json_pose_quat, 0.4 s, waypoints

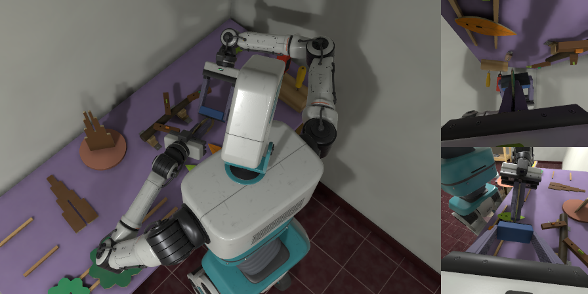R 412 -157 154, -43 61 -66, 88 44 -17, 89. L 389 -112 164, 37 -87 -34, 88 45 -18, 3. Base. Camera -269 353 1422, 38 -31 -87, -60 -80 2
{"right": {"position": [0.412, -0.157, 0.154], "rotation": [0.385, -0.510, -0.755, -0.145], "gripper": 0.089}, "left": {"position": [0.389, -0.112, 0.164], "rotation": [0.447, 0.383, 0.723, -0.361], "gripper": 0.003}, "base": [0.000, 0.000, 0.000]}

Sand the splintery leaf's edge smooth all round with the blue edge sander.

{"right": {"position": [0.409, -0.153, 0.146], "rotation": [0.419, -0.502, -0.738, -0.166], "gripper": 0.079}, "left": {"position": [0.390, -0.114, 0.169], "rotation": [0.479, 0.368, 0.701, -0.378], "gripper": 0.005}, "base": [0.000, 0.000, -0.001]}
